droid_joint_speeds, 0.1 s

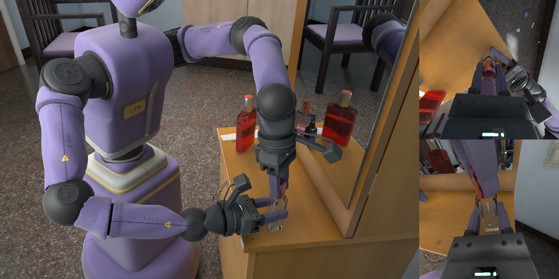R joints 69 37 -80 84 20 14 -140, 514 5 656, 53 84 -8, 85 -53 0, 30. L joints 128 4 -122 65 115 -67 53, 513 6 713, 17 0 -99, 0 -100 0, 21. Torso joints 91. Camera 703 -438 1134, -53 64 -56, 77 63 -1

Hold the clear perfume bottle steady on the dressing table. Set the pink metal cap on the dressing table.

[0.00, 0.00, 0.00, 0.00, 0.00, 0.00, 0.00, 0.99, 0.00, 0.00, 0.00, 0.00, 0.00, 0.00, 0.00, 1.00, 0.000]
